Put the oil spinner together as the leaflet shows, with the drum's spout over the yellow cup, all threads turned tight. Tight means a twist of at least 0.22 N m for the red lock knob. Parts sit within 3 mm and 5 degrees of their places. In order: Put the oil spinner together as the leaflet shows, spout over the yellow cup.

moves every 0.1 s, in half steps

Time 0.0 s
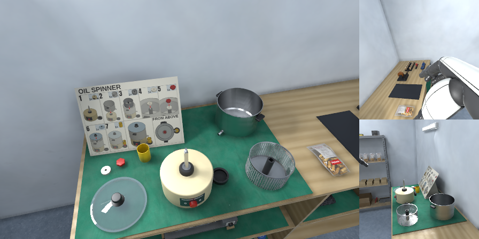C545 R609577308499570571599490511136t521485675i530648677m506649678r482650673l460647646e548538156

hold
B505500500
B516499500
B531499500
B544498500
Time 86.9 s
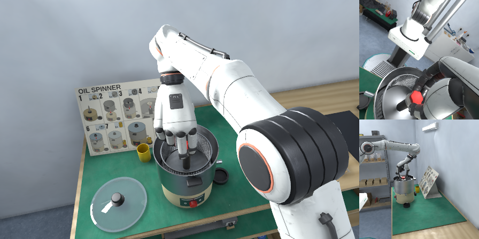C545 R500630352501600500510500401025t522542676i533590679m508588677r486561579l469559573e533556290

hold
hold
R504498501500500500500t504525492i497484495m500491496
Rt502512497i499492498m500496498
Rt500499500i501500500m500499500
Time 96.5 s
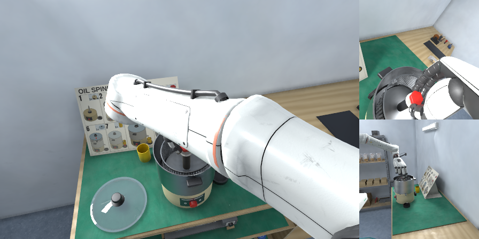C545 R501631352500600500593500536026t521541676i533589678m509588678r485561579l469560572e536536259

R499498504496606499500t506527492m499489496
R499498504496606499500
R502498502498608502500
R502500502500606502500
R502500502498606502500
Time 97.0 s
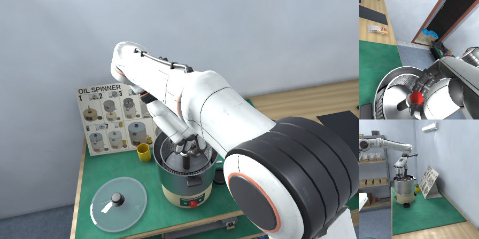C545 R500631352500600501580500440025t521542676i533590678m508588678r485561579l469560572e526551281

R502498502498602502500
R504498502500594502500
R504498501500576502500i498483495m500488495
R504498501499556504500
R504498501499530504500
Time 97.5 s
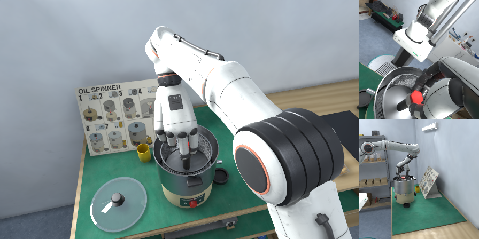C545 R500631352501600500514500401025t522542676i534590678m508588678r485561579l469560572e532556290

hold
R504498499
hold
Rt503519495i498488497m500492497
Rt501505499i499497499m500498499
Rt500499500i500501500m500501500
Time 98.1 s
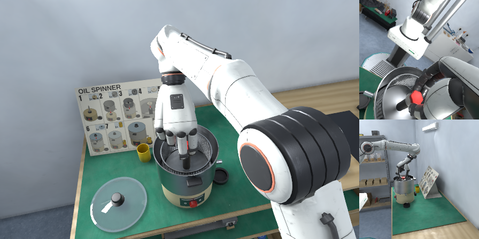C545 R500631352499600500510500400027t522541677i534591678m509589678r485561579l469560572e533555290

Rt500499500i500501500m500501500
Rt500499500i500502500m500502500
Rt500498500i500502500m500502500
Rt500495500i500505500m500507500r500499502l500499502
Rt500496500i500504500m500507500r500498506l501497504
Rt500498500i500502500m500504500r501495507l501497508
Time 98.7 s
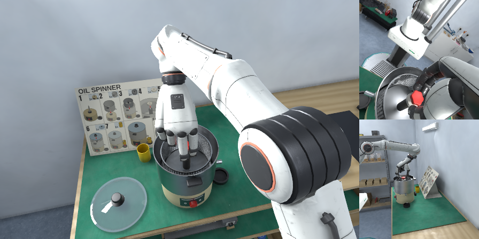C545 R501631352499600500510500400039t522536677i534597678m509597678r485560582l469558574e533555290

Rr500498508l501499504
R500498498500496500500m500499500r500500505l500500502
R502498498502476500500r500501505l500500502
R502498498502452500500r500500503
R502498496500426500500r500500503l501500502
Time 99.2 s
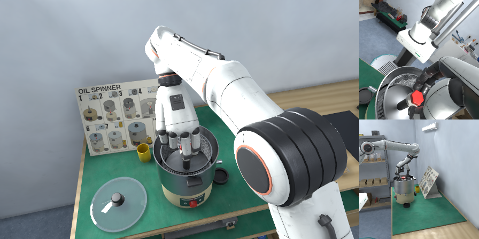C545 R501631352499600500528501404040t521536677i534597678m509597678r486557592l469557581e531555289

R502500498500408498500l501500502
R500498498500400498500l501500502
R502496496502396496500
R502496496502394496500l500499502
R502496496502396498500
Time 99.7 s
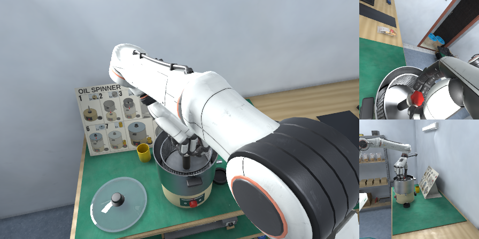C545 R501631352499600499594501467040t521536677i534597678m509597678r486558594l470556583e527547276

R502496498502396498500
R502496498502396498500
R501496496502398498500l501500500
R502496496502400500500
R502494496504400501500
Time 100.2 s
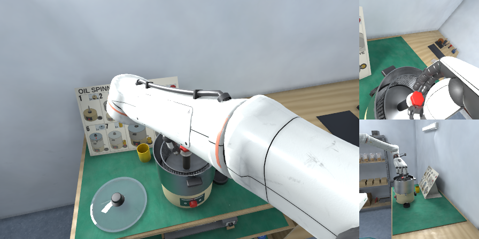C545 R501631352501600498580501560040t522536677i534597678m509597678r486558594l470556584e540534254

R502494498504402501500
R501496496502412502500
R502496496502420502500
R504496497504428502500
R504496499503440504500
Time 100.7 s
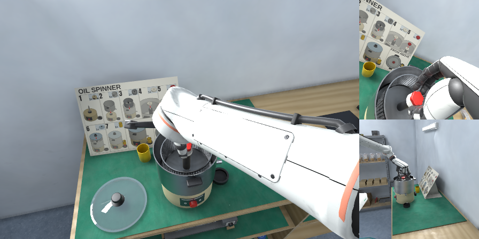C545 R500631352502600499510501600040t521536677i534597678m509597678r486558594l470556584e554530238

R502496498501456504500
R502498500502462502500
R502498500502462502500
R504498499500462502500
R504496499500462502500
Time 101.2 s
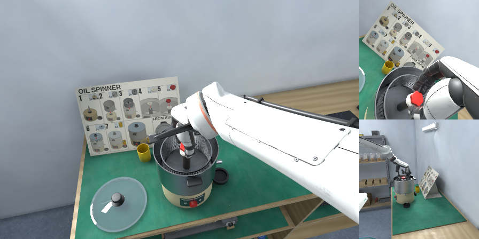C545 R500631352502600499470501595040t522536677i534597678m509597678r486558594l470556584e557529235

R502496500502462502500
R502498500502464502500
R502500500500464502500
R504498501500462502500
R502496500500462502500
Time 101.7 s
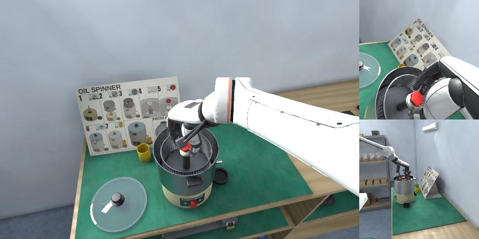C545 R501631352502600500438501579040t521536677i534597678m509597678r486558594l470556584e556530237

R502498498500458502500
R502498500498452502500
R502498500498448504500
R502498500499446504500
R502498500500438502500
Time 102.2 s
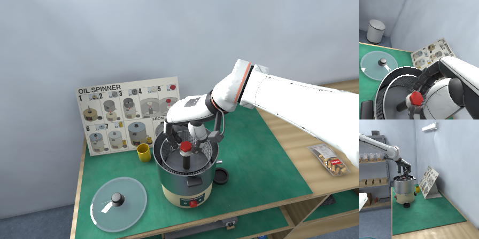C545 R501631352501600501410500543040t522536677i534597678m509597678r486558594l470556584e555531247

R502498500498428500500
R502500500496418499500
R504500501496410499500
R504500501496410499500
R502500498496424499500
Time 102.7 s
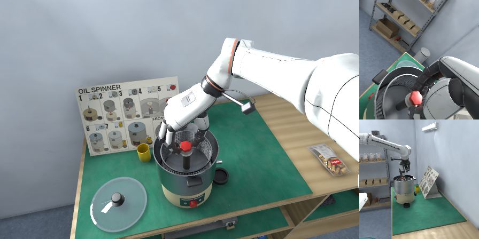C545 R501630352500600502406501466040t522536677i534597678m509597678r486557594l470556584e550538269

R500500498496448499500
R500500498496476499500
hold
R502498498
hold
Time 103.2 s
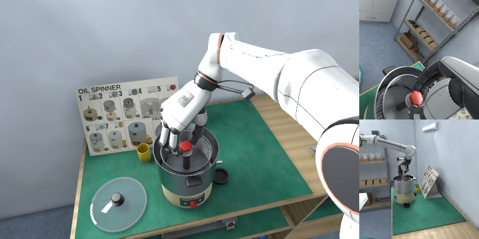C545 R500631352500600501417500444040t522536677i534597678m509597678r486558594l470556584e548542276

Rt500504500i500495500m500496500
Rt500505500i500493500m500494500
Ri500493500m500494500
Rt500504500i500493500m500494500
Rt500499500i500498499m500494500
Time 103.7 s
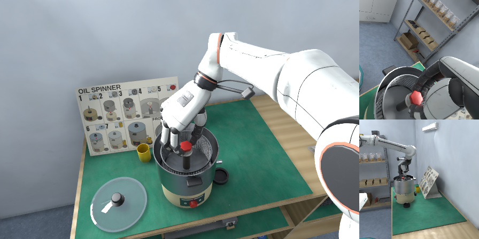C545 R500631352500600500417500445029t522539677i534590679m509590678r486558594l470556584e548542277

Rt500502499i499496498m500499499
Rt501513497i498491497m500495497r500500498l500500498
Rt502524494i498487497m500491496r500500496l500500496
R502498498500506500500t502524493i498486496m500490495r500500496l501501496
R502498498500526500500i498486496m500489496r500500496l501501496
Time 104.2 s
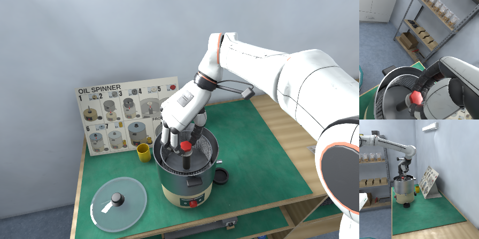C545 R500631352500600500416500446026t521541676i534589679m509588678r486557590l470556581e548542276

R502498498500550500500r500500496l501501497
R502498496502574500500t502521494m499490496r500501496l500501497
R502498496502590500500t503524493i497486496m499489496r500501496l500501497
R502498496504590501500t503528491i497485495m499488495r500501496l500501497
R502498498504584502500r499501496l500501497
